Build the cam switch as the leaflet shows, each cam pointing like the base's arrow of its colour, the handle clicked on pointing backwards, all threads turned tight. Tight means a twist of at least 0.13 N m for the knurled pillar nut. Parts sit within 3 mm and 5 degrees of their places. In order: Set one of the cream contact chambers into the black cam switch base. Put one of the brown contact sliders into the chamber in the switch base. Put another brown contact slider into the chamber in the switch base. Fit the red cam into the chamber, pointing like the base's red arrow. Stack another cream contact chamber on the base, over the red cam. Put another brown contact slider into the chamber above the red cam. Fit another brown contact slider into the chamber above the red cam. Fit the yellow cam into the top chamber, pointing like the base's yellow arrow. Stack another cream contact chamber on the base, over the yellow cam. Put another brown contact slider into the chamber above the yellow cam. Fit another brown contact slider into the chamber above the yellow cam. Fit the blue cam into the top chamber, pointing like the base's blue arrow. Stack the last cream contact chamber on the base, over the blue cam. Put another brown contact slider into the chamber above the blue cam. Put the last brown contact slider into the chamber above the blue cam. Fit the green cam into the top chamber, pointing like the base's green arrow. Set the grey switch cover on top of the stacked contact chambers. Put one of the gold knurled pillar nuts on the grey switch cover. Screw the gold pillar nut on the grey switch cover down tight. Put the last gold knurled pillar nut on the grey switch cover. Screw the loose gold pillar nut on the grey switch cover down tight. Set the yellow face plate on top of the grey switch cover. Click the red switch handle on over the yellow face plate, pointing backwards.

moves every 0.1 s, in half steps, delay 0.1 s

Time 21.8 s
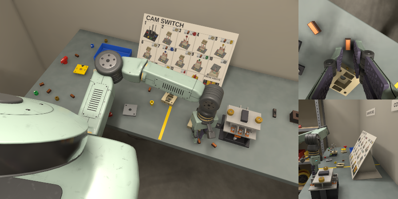C553 R560714361501600495402500482020e474649393

hold
hold
hold
hold
R497470503500498500500
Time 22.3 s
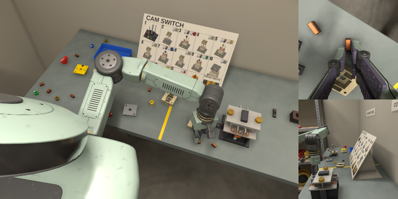C553 R560714361501600495402500482010e474649393

R487440506500494500500
R461422519500482500500
R432422535500466500500
R410436546500444500500e393470497
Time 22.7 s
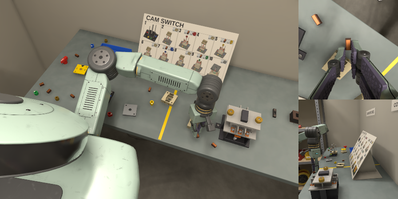C553 R555702364501600495404500473010e469644393

R397452550500428500500e384494497
R391462552499414501500e376494488
R389464557499408501500
R389464557499406501500e381492470
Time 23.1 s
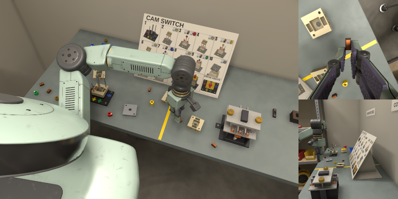C553 R534692374504600496430500429010e446640391

R392464554499408501500e388502466
R391466555499406501500e391492453
R392466554500406503500e398474441
R390464554501406501500
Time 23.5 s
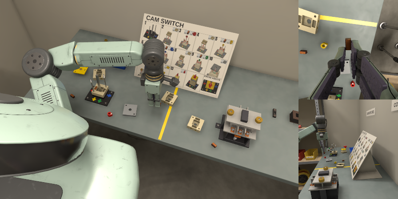C553 R512685386506600499489500401010e422638384

R391464552501408501500
R394466553499410501500e428498444
R393466551499408501500e439502447
R393466551499408501500e446490441
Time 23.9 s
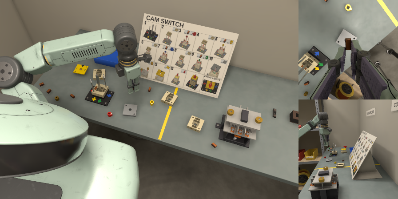C553 R490677396505600502551499414010e403634370

R391464552501412501500
R393472551501428501500
R395486551501444501500
R416522541499464501500
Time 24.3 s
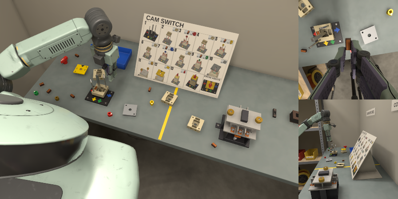C553 R467671407503600505590500456010e393631357

R445558525499484501500
R474584513501496501500
R493588504
R501592501
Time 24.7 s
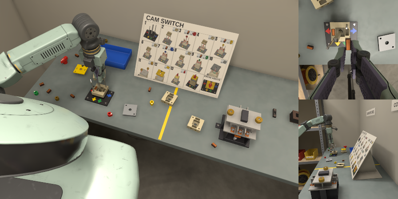C553 R457683412502600505594500467010e387636353

R501588504500500500500
R498578507
R497562506
R497538503
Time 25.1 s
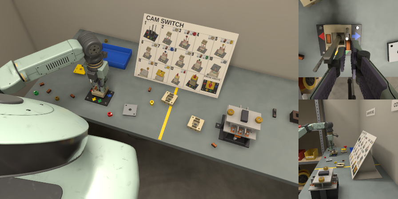C553 R457700413502600505594500467010e385643354

hold
hold
hold
hold
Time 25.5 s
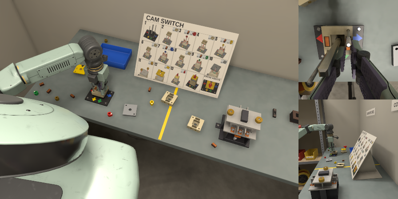C553 R457703413502600505594500467010e384645354

hold
R501504501
R501508501
R501512501
R500512500
R500512500
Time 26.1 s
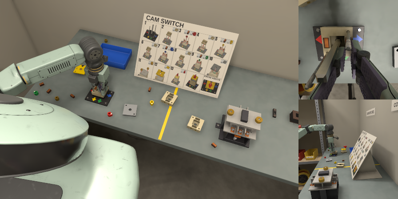C553 R457705413502600505594500467010e384646355

hold
hold
hold
R500500500500500500505
hold
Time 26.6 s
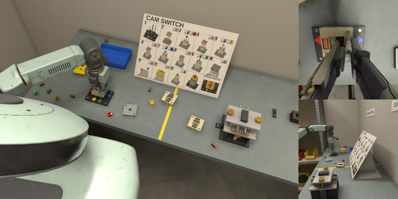C553 R457706413502600505594500467010e384647355

hold
hold
R501494499
R503468494
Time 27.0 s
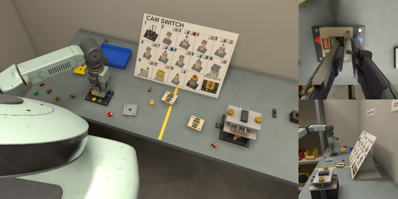C553 R457706413502600505594500467015e384647355

R505438490
R502418493
R501412499
R500408500
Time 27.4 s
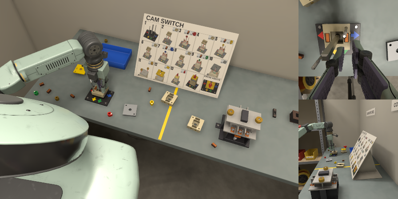C553 R457695412502600505594500467015e385642354

R505410490500504500515
R516418461499518501500
R528440432497536503500
R534484410497556503500e492514497
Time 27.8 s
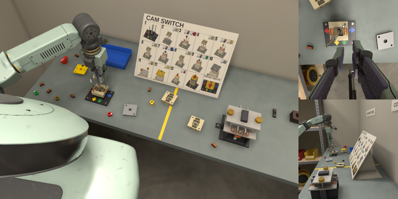C553 R459677409502600505593500463018e388634352

R534532410496568501500
R528580426494574503500
R519610453496574504500
R511624474497570503500
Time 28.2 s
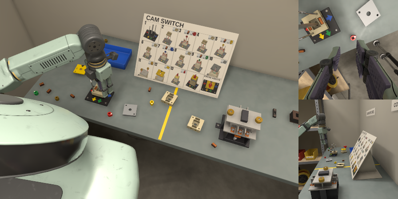C553 R465681392502600502568501426030e385640352

R505622485497564503500
R503596492499540501500
R502570496499520501500
R500536500
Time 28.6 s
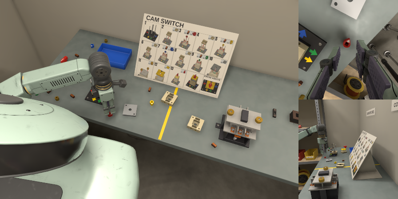C553 R467705388500600500531500405030e383656357

hold
hold
hold
R500500500
R500502500
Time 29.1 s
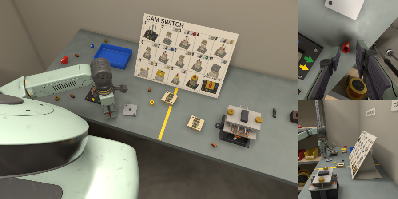C553 R467709388500600500529500404030e383658357

R498510504
R497516508
R495520507
R497516503
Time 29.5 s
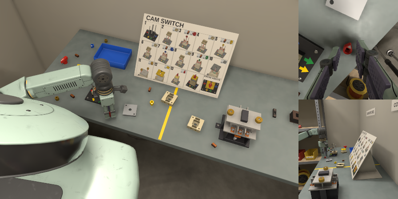C553 R466711389500600500529500404030e383659357

R500512500
R501506501501500499484
hold
R500500500
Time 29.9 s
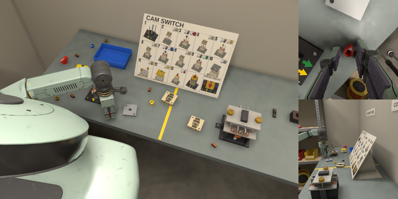C553 R466714390500600500529500404028e382661357

hold
hold
hold
R500494500
R500468500500494500500
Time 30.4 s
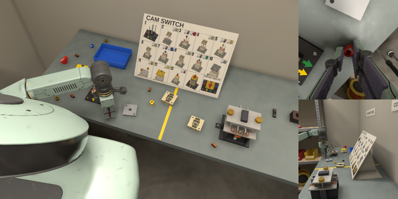C553 R466714389500600500529500404016e382661357

R499440501500480500500
R498426504500448500500
R497428506499418501500
R495436507499402501500
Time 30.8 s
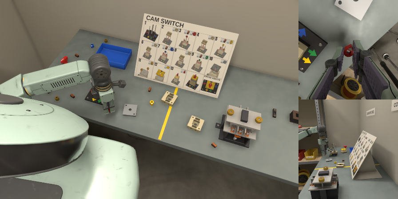C553 R466704390500600501545500411016e383654356

R495442510500400500500
R494446511500400500500
R494448514500398500500e510438475
R493450519500398500500e508468490
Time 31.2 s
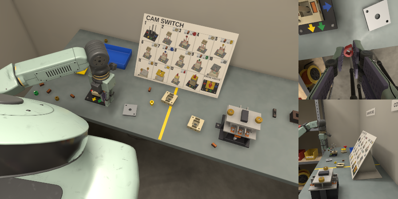C553 R465691391500600500592500460016e385639351

R490452522501398499500e504484496
R487456528500400500500e507488502
R486460532500400500500e508482500
R484468539500400500500e510488505
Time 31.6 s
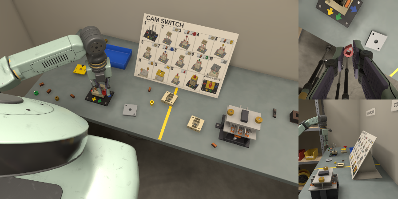C553 R463681396500600500595500531016e386634350

R479474543500398500500e510488505
R478482547500398500500e508496509
R478486550500398500500e509494510
R476492554500400500500e511500515
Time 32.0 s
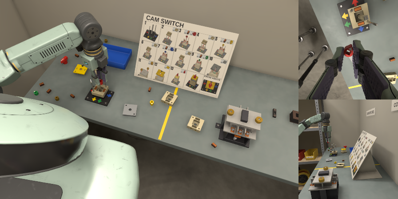C553 R459675405500600500552500586016e388632351

R473498557501408501500e512494513
R478514550501434501500
R484524539501464501500
R490520522500486500500
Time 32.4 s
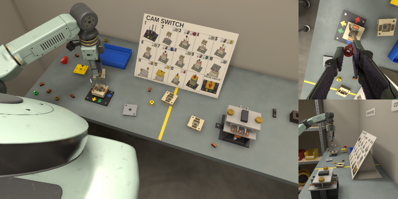C553 R454675416500600500492500600016e391631354

hold
R500500500
hold
R500502500
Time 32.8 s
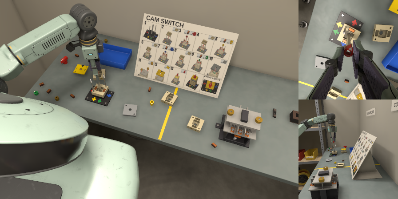C553 R453678418500600499485501599016e391631355

R500508500
R500516497500502500500
R500522497
R500526500
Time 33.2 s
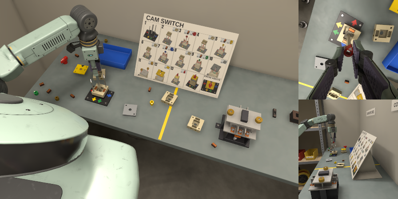C553 R453679418500600500486500599016e390632355

R499532501
R500550500500500500500
R500560500
R500564500
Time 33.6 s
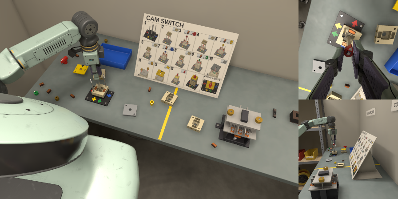C553 R453686418500600500486500599017e389635355

R500566500
R500564500
R500554500
R500542500
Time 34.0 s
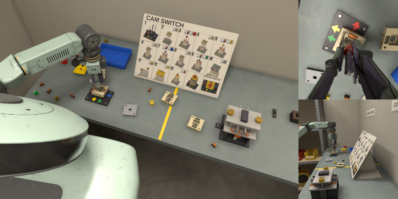C553 R453699418500600500486500599016e388640356

R500526500
R501514499
R500506500
hold
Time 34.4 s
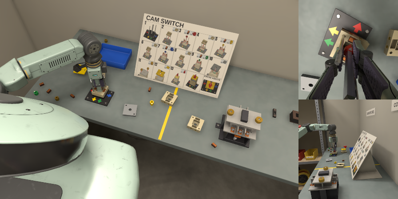C553 R453705418500600500486500599016e387642357

hold
R500500500500500500506
hold
hold
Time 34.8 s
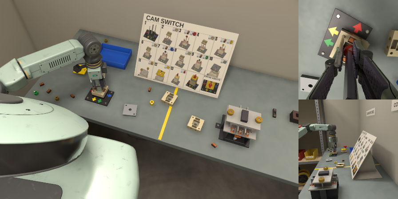C553 R453706418500600500486500599017e387642357

hold
hold
R500480500e501496499
R500450500e504484496
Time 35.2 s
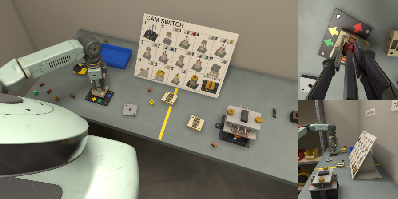C553 R453706418500600500486500599022e387642357

R500422500e507472493
R500410500
R500406500
R501404499500500500540
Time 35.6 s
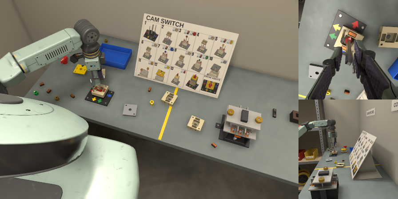C553 R453690418500600500486500599023e388638355

R516398494500508500540
R536396486500518500540
R569426475499534501540
R600474464499552501535e540494545
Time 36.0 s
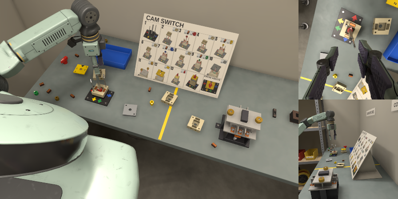C553 R458669416500600501494499600042e393628355

R618520455499568501500
R621542455500576500500
R620548454500580500500
R618550455499580499500
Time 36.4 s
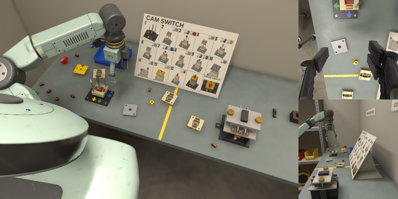C553 R481673408499600501542500591073e401629365

R615550458499578499500e567536571
R620550457499580499500
R618548455500578497500
R618548455501580499500
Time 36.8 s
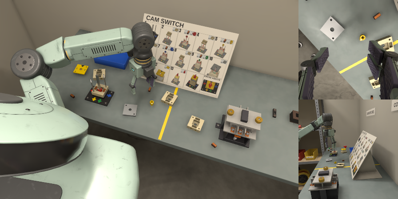C553 R505683399499600500584501554073e416635379

R613548458500578500500
R615548458499578499500
R620550457499576499500e614542540
R615548458501574499500
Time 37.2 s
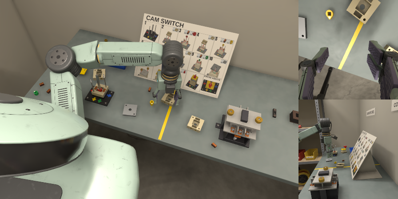C553 R529693390499600500600501501073e437641390

R613548458501564499500
R614550456500552497500
R600550464500532497500
R571546477500516497500
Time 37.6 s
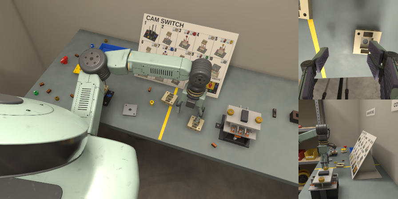C553 R553703380499600500591501459073e461648394

R537532488
R514514495
hold
hold
